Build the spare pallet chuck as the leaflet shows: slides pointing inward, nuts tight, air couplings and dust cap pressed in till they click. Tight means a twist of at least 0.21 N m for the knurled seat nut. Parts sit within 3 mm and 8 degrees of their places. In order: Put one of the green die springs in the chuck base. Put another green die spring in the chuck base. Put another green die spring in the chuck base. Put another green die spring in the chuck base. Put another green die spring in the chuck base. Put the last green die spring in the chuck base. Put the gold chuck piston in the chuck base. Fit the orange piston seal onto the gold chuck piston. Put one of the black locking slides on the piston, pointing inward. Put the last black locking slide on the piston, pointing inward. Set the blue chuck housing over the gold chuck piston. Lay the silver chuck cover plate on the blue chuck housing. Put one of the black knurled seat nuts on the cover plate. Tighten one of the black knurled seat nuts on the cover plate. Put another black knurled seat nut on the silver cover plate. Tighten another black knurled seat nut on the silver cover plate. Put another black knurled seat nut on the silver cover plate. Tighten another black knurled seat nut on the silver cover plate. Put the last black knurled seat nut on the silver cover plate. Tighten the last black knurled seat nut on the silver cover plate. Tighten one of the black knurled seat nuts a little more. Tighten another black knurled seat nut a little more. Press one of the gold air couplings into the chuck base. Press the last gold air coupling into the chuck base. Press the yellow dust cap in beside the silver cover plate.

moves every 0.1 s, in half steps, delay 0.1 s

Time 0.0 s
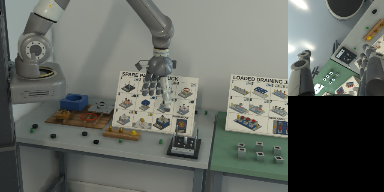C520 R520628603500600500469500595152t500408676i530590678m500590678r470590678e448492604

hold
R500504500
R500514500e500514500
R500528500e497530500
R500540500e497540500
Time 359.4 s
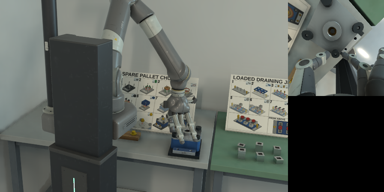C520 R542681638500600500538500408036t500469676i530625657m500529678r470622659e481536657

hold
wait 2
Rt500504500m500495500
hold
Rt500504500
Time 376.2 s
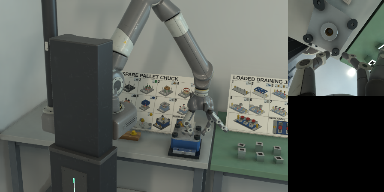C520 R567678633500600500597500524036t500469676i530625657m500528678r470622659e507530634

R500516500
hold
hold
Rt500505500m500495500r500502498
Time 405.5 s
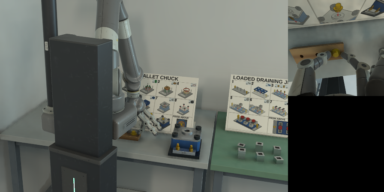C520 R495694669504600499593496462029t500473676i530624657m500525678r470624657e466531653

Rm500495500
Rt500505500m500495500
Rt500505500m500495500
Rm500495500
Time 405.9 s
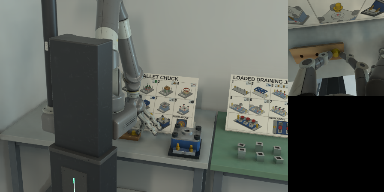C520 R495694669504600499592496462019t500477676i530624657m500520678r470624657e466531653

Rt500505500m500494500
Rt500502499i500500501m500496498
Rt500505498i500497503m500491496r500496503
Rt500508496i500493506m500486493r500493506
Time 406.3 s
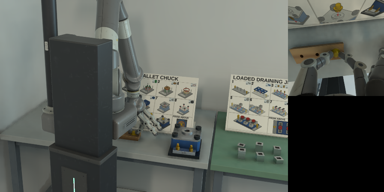C520 R495694669504600499592496462014t500480676i530625657m500517679r470624657e466531653

Ri500493506m500485494r500493506
R500492500t500509497i500492506r500492506
R500482500i500492506m500485494r500492506
R501468499i500492506r500492506
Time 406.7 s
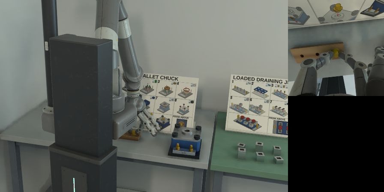C520 R495693669504600499592496462012t500481675i530616664m500517678r470615665e466531652

R506458497i500492505r500492505
R530452491i500492505m500484494r500492505
R556450484499502499500i500492505r500493504
R580450475497504500500i500492505r500492504
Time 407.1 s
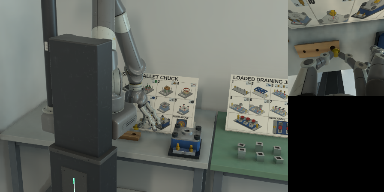C520 R499683667504600499592496462012t500481675i530607670m500517678r470606671e462526644

R596452469499504501500i500492505
R608458464500504500500i500494503r500494503
R611466461i500497501r500494503
R612476466
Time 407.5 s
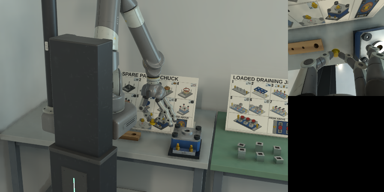C520 R520673660503600499591497459012t500481675i530598675m500516678r470599675e469522636

R612484466i500498500
R612490466i500497501
R608494467
R590502474499498499500
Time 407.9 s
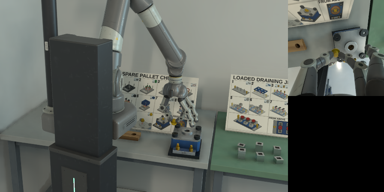C520 R545670652503600499591497459012t500481675i530595676m500516678r470595676e480523637

R568508479
R537516488
R514520495
R503514500500500497500
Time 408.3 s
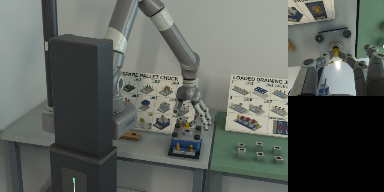C520 R557673648503600498592496460012t500481675i530595676m500516678r470595676e491528642

hold
hold
R500500500
R500502500
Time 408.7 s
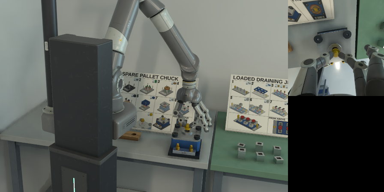C520 R557674648504600498592495460012t500481675i530595676m500516678r470595676e492529643

R499510499
R499516499
R500520500
R499518501
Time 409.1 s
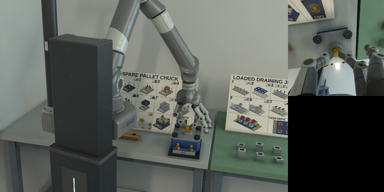C520 R557676648504600498592495460012t500481675i530595676m500516678r470595676e493529643

R499514496
R500504497
hold
hold
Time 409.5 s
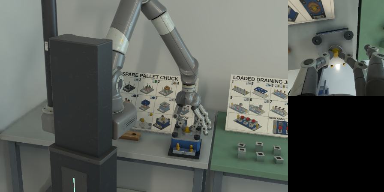C520 R557678648504600498592495460012t500481675i530595676m500516678r470595676e494530644

R499506499
R499512499
R499516499
R500520497
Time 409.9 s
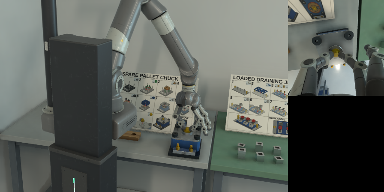C520 R557678648505600499592495460012t500481675i530595676m500516678r470595676e494530645

R500524497
R500528497
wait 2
R500522497
R500518497
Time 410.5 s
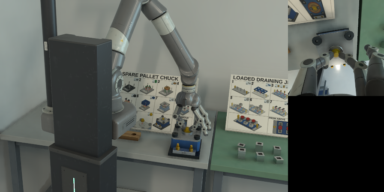C520 R557678648504600499592496460012t500481674i530595676m500517678r470595676e495531645

R500510497
R500504497
R500500497
R500496497
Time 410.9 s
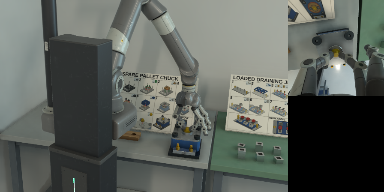C520 R557678648504600498592496460012t500481675i530595676m500517678r470595676e495531644

R500496497
hold
hold
R499494499
R500490497
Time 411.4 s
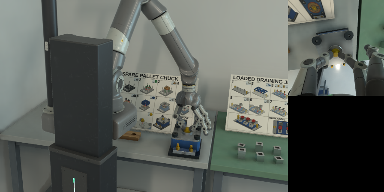C520 R557678648504600498592495460013t500480676i530595676m500516678r470595676e494530644

hold
R499494499t500511496m500487494
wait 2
Rt500508497m500490496
Rt500502499m500496499
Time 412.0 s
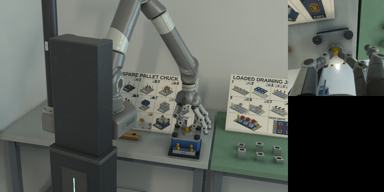C520 R557677648504600498592495460012t500480676i530595676m500516678r470595676e494530644

Rt500499500m500501500
Rt500497500m500502500
Rt500496500m500503500
Rt500495500m500504500
Rt500493500i500514493m500509500r500515492
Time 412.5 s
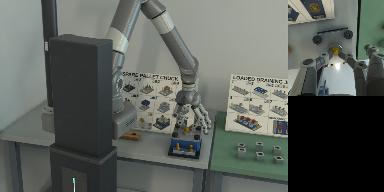C520 R557677648504600498592495460016t500478676i530595676m500518679r470595676e493530644

Ri500520489r500517491
Ri500522486r500517490
Ri500516489r500515490
Ri500512491r500512491
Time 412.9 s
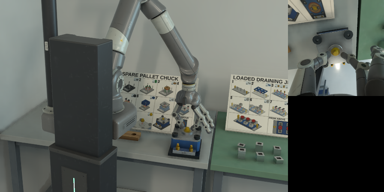C520 R557677648504600498592495460031t500472676i530612667m500526679r470610668e493530644

Ri500507494r500511491
Ri500503497
R500492500i500501499
R500480500r500503497
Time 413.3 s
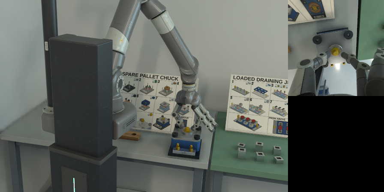C520 R557677648504600498592495460032t500471676i530621660m500526679r470622659e493530644

R500462500
R500450500i500504496e467482481
R500442500r500504496
R500444500
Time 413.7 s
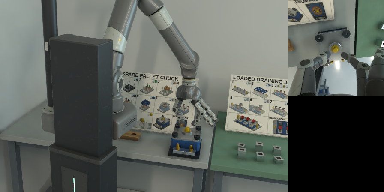C520 R557669648505600498592495460032t500471676i530622659m500526679r470622660e488526640

R500458500i500504496
R500474500i500503497
R501488501
hold
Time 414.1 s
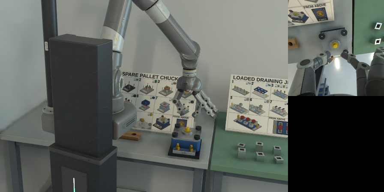C520 R557660648505600499592495460032t500471676i530621660m500526679r470622659e483523635

hold
Ri500503497
hold
hold
Ri500503497
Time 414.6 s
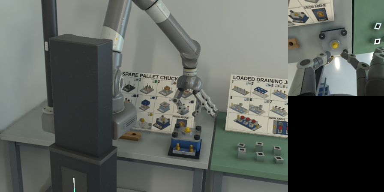C520 R557659648504600498592495460032t500471676i530619662m500526679r470622659e483523635

hold
Ri500503497
Ri500503497
Ri500503497
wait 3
Ri500506495
hold
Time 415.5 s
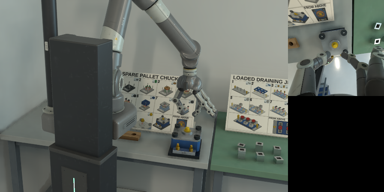C520 R557659648504600498592495460032t500471676i530616665m500526679r470622659e483523635

hold
Ri500505496
Ri500505496
Ri500505496
Ri500504496
Ri500503497
done
